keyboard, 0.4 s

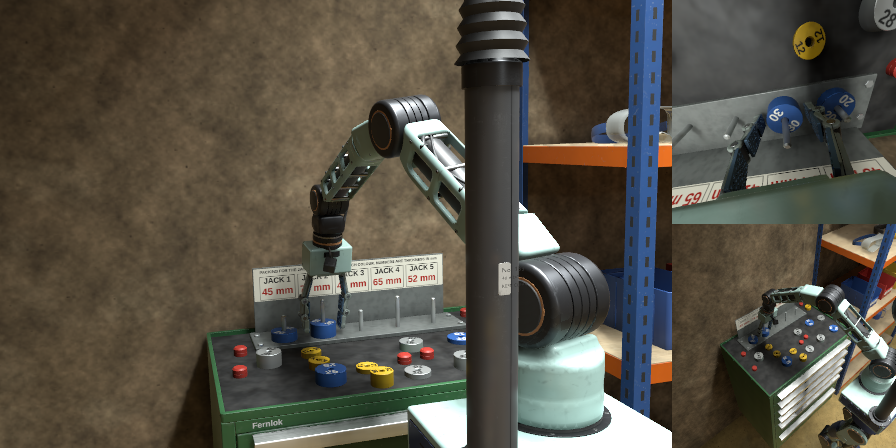R -40 395 1354, -8 98 19, -94 -1 -35, 70. Base. Camera 440, 0 13 99, 100 3 0

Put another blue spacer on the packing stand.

> d40 r40 s23 e1
